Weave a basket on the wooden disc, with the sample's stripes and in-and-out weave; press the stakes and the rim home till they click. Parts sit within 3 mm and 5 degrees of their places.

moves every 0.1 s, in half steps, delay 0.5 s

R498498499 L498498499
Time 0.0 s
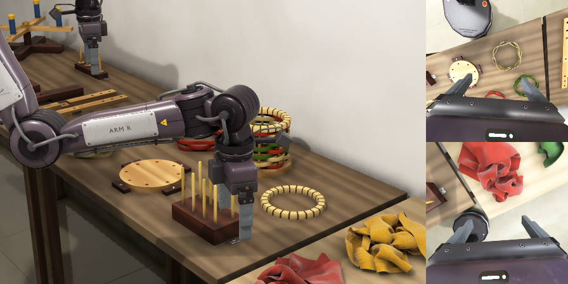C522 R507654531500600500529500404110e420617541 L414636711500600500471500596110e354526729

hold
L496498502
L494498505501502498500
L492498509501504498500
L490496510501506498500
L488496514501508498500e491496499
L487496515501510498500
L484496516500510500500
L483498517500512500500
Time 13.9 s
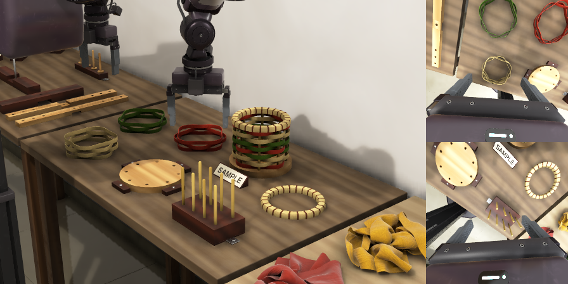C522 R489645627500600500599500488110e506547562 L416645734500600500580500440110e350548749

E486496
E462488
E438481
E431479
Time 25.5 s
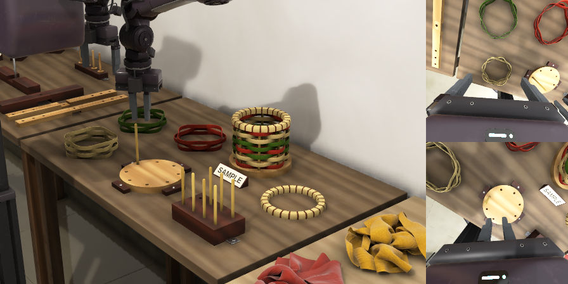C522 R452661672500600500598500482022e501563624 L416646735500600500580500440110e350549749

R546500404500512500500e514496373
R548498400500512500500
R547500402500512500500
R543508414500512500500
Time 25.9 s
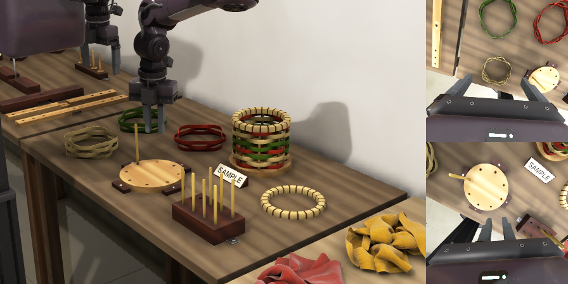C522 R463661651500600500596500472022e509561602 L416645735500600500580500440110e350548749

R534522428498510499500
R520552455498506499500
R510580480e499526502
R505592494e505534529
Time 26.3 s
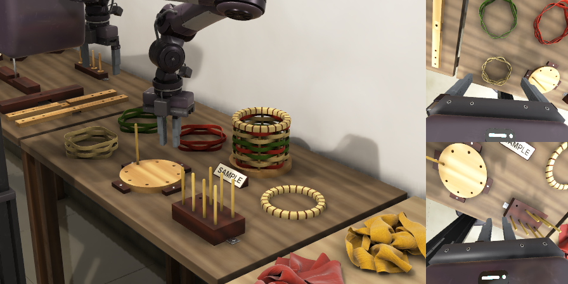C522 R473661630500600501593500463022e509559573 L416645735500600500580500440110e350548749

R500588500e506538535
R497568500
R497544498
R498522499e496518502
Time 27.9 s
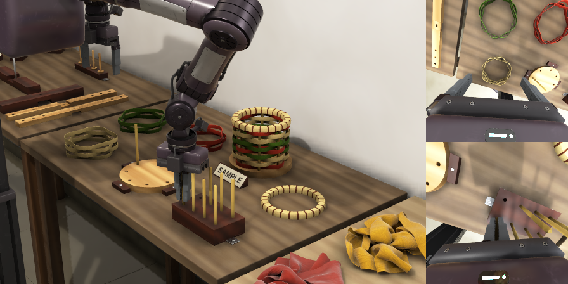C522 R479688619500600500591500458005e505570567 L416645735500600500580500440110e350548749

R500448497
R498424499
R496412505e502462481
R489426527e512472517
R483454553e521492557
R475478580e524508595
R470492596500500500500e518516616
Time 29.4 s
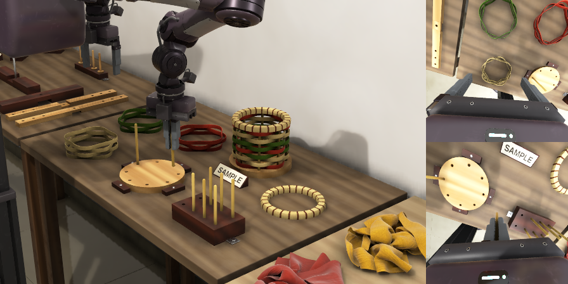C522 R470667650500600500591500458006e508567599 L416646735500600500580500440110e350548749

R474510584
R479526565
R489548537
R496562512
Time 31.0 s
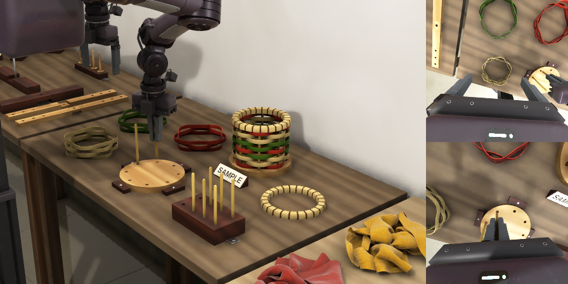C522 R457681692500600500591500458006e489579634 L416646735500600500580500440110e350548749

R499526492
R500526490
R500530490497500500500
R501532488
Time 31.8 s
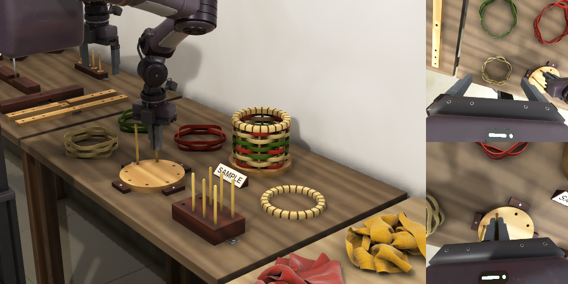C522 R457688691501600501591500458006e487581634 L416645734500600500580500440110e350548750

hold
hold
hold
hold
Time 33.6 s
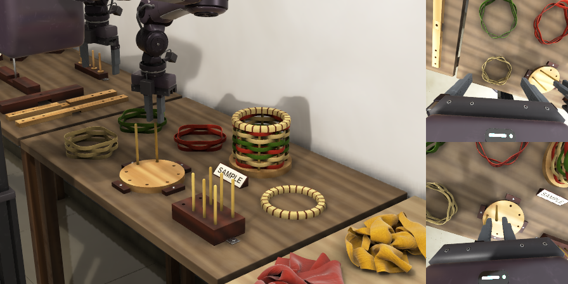C522 R458664689500600500591500459022e496568629 L416645735500600500580500440110e350548749

R546500406500488500500
R546498406500488500500
R548500408500490500500
R548500408500490500500e501482399
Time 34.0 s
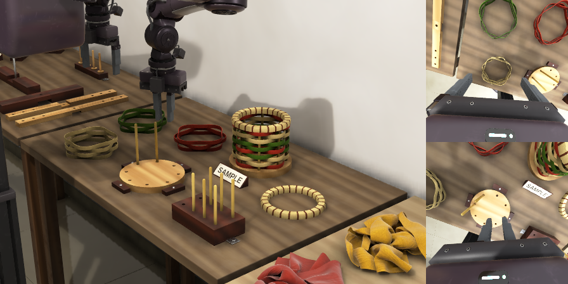C522 R467661671500600500594500466022e506565611 L416645735500600500580500440110e350548749

R547500405498488499500e495476399
R548498408500488500500
R545500411499488502500
R539510419500490500500
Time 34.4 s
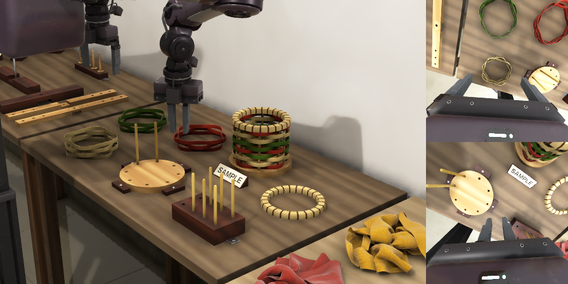C522 R478661651500600501597500475022e510562588 L416645735500600500580500440110e350549749

R532526434500492500500
R518556461
R507582485e507524523
R501590496
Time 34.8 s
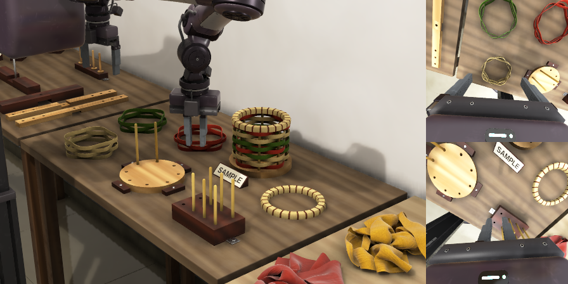C522 R489661631500600501599500484022e507558564 L416645735500600500580500440110e350549749

R500584500
R497566500
R498542499
R497520498
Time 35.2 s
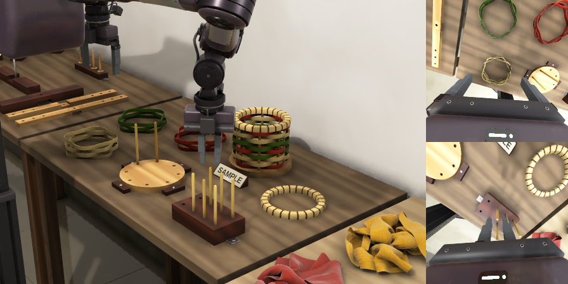C522 R495670619499600500599501488022e504560558 L416645734500600500580500440110e350548749

hold
hold
R500498500500500500478
hold
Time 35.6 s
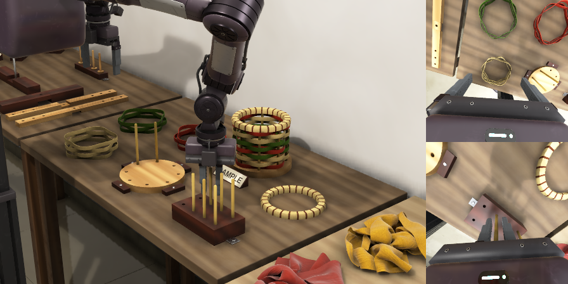C522 R495687619499600500599501489022e505567564 L416646735500600500580500440110e350548749

hold
hold
hold
hold
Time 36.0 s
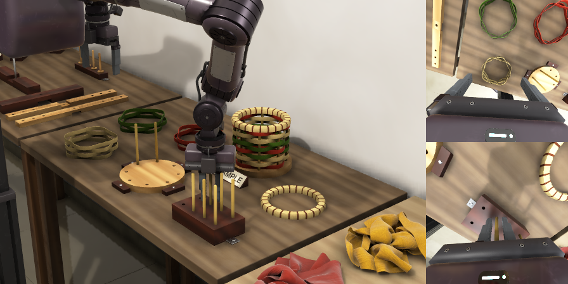C522 R495688619500600500599500488022e505567564 L416645735500600500580500440110e350548749

hold
hold
hold
hold
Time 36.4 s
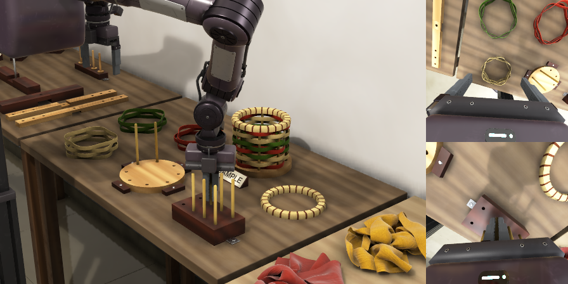C522 R495688619499600500599501489006e505567564 L416645735500600500580500440110e350548749

R497500500
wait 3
R498478499
R498452499
R498428499e499464476
R494414501e497460478
R480426515
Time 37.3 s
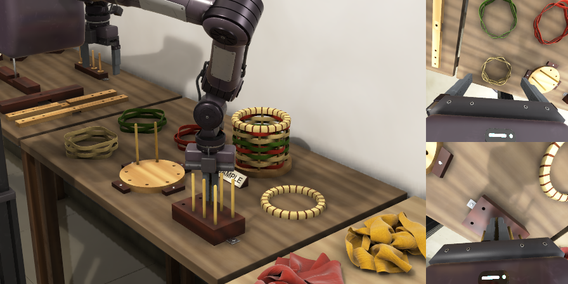C522 R495688619500600500599500488006e505568565 L416645735500600500580500440110e350548749

R465448531
R448472550
R432492566
R427500573
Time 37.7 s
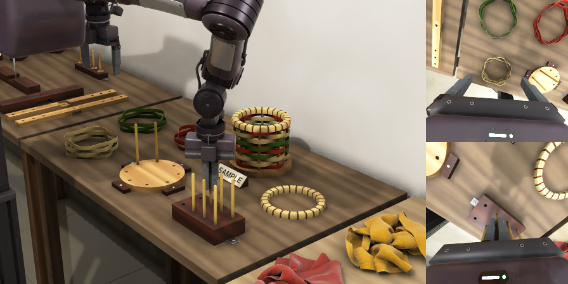C522 R495676619500600501599500489006e504561559 L416645735500600500580500440110e350548749

R426500571e514520608
R425498569
R427498570
R427500570
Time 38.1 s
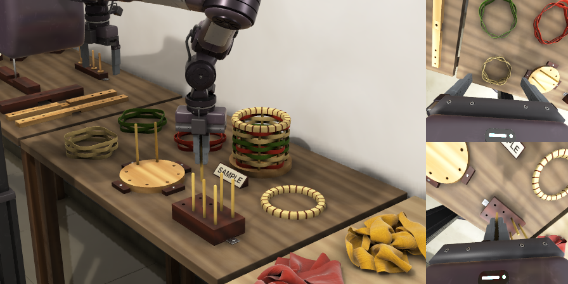C522 R486667628500600500599500488006e508561569 L416645734500600500580500440110e350548749

R428500568
R428498568501500498500e469518603
R428498568e461516601
R428498568e457502599
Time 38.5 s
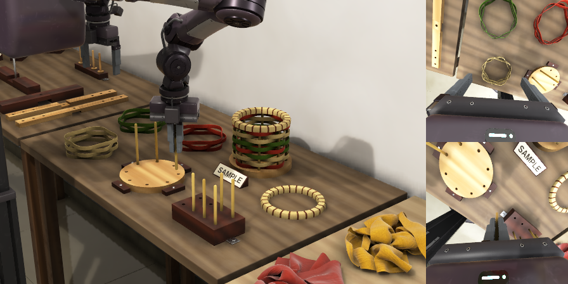C522 R470667644500600500599500489006e509567593 L416646735500600500580500440110e350548749

R430502567e452492597
R441514555e452504574
R455532541e457522548
R477550520
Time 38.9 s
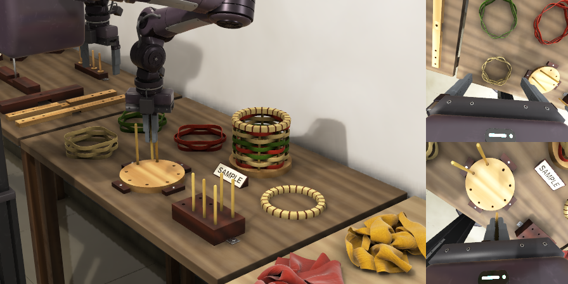C522 R454667660500600500599500488006e502572616 L416645735500600500580500440110e350548749

R493558505
R500546497e489534494
R501528496
R500512497
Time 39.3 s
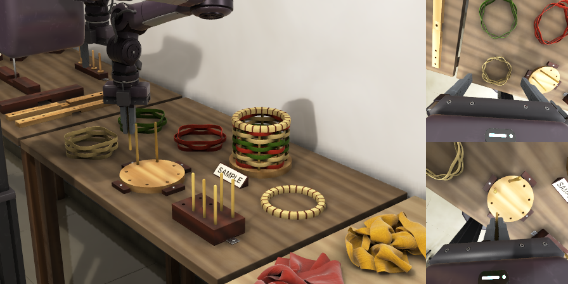C522 R439669674500600500599500488006e492573633 L416646735500600500580500440110e350548749

hold
hold
hold
hold
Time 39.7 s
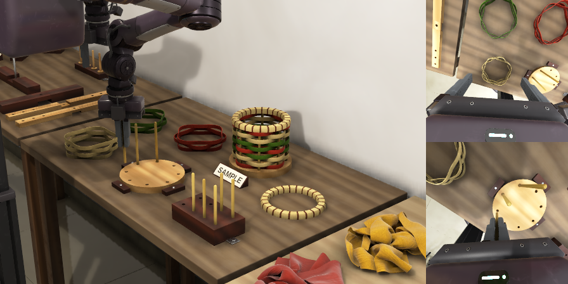C522 R438680676500600500599500488006e489580633 L416646735500600500580500440110e350548749

hold
R502500497
hold
hold
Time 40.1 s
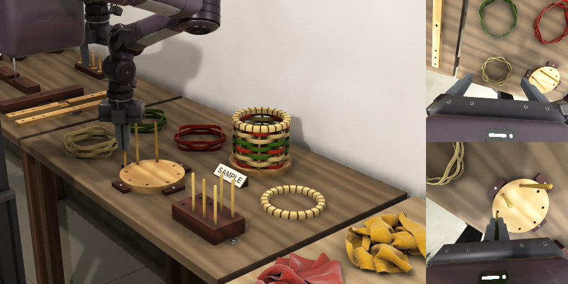C522 R437681676500600500599500489006e489580633 L416646735500600500580500440110e350548749

R500498497
hold
hold
R499504494
R499512494
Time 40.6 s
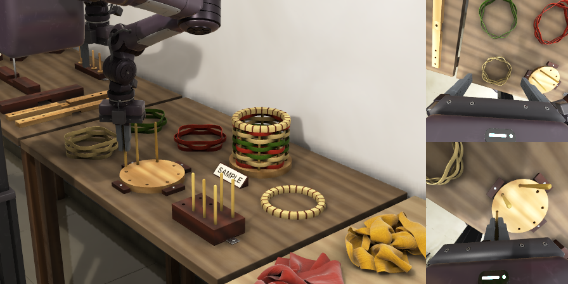C522 R438681676500600500599500488006e489580633 L416646735500600500580500440110e350548749

R498518496
R498518496
R500522497
R501526496500500500500
R501524493
R502518494
R502520494
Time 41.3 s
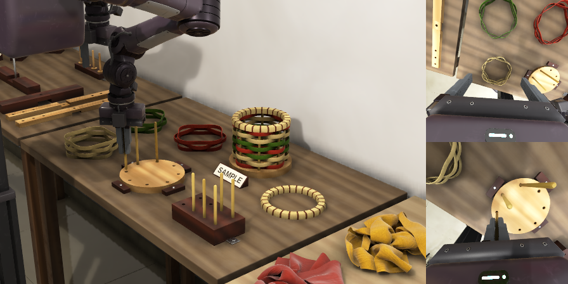C522 R438684675500600500599500489006e488582632 L416646735500600500580500440110e350548749

R502526491497500500500
R503528492
R502530491497500500516
hold
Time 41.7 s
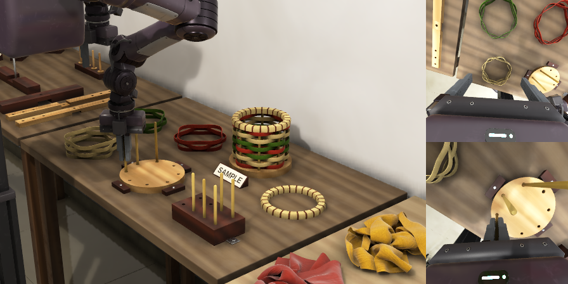C522 R438688675500600500599500489006e487584632 L416645735500600500580500440110e350548749

hold
hold
hold
hold
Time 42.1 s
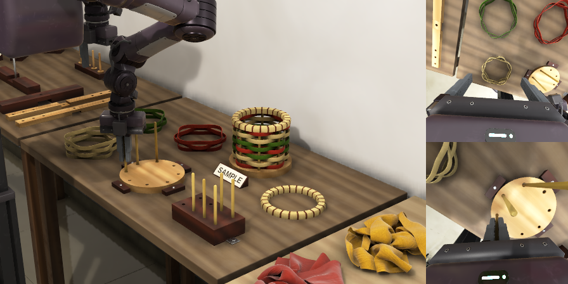C522 R438689675500600500599500489006e487584632 L416646735500600500580500440110e350548750

hold
hold
R501504496500500500500
R499478502
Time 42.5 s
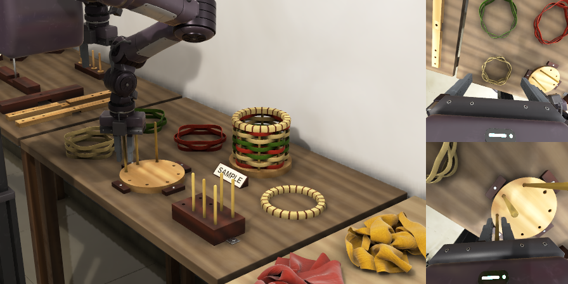C522 R438689676500600500599500489022e487584632 L416646735500600500580500440110e350548750

R496440505e511468509
R497408498501500498500e519452508
R501398493e523446503
R506402487e525428504
R522428466500498500500e531436486
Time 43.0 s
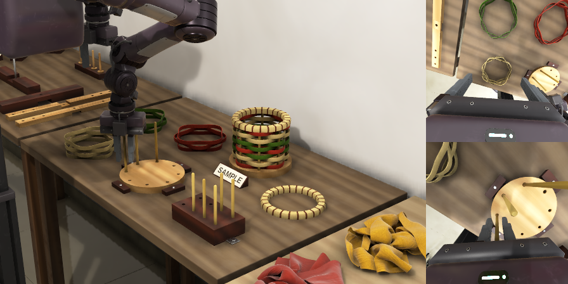C522 R438688676499600500599501489022e487584632 L416646735500600500580500440110e350549749

R539458444500494500500e542460457
R554480425500490500500e549476432
R561494413499488502500e550480414
R563500410499488502500
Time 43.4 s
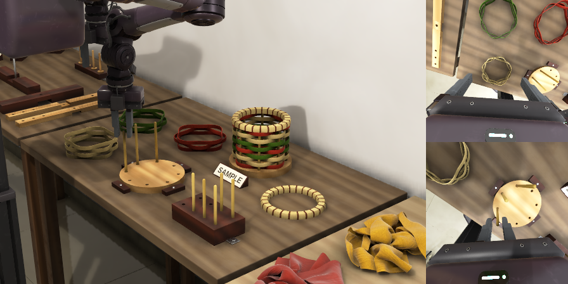C522 R438666675500600501599500489022e492571633 L416645735500600500580500440110e350548749

R563500410500488500500
R561500410498488499500
R561500410498488499500
R564500413500488500500
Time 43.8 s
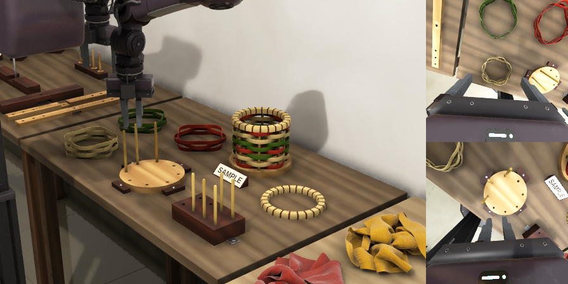C522 R449661660500600501600500496022e503564619 L416645735500600500580500440110e350548749

R563500410500488500500
R565500408500488500500
R562500412500490500500
R556506419500490500500
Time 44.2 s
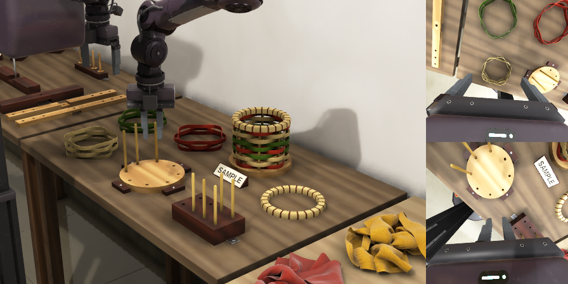C522 R463661641500600500600500505022e510560593 L416645735500600500580500440110e350548749

R549518432498490499500
R530550455e478522457
R513580480
R503592492
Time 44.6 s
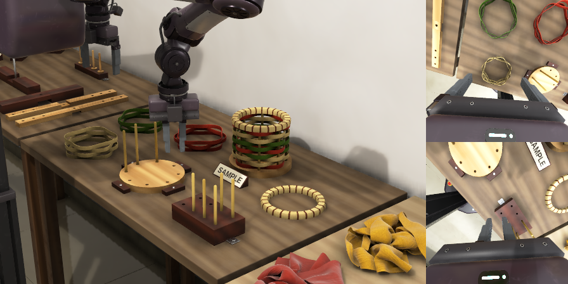C522 R477661622499600501599500514022e506556562 L416645735500600500580500440110e350548749

R501590498
R498570499
R498546499e500530513
R496522499
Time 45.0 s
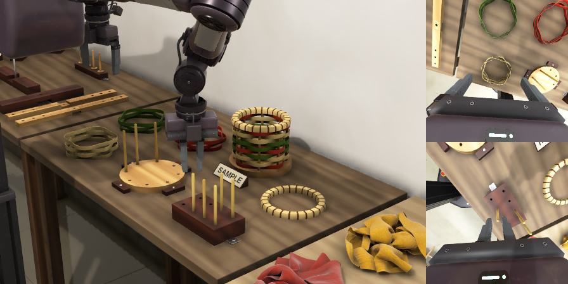C522 R485671611500600500598500518022e501560552 L416645734500600500580500440110e350548749

R497506498
hold
R500498500501500498478
hold
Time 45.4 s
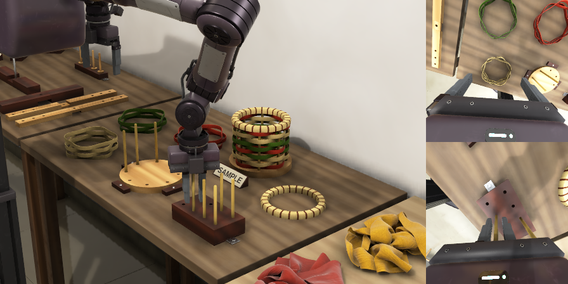C522 R485687611500600500598500518022e503567557 L416646735500600500580500440110e350548749

hold
hold
hold
hold
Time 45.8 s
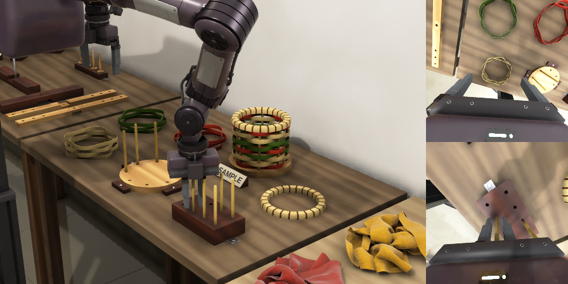C522 R485688611500600500598500518022e502568557 L416645735500600500580500440110e350548749

hold
hold
hold
R498500499
R497500500
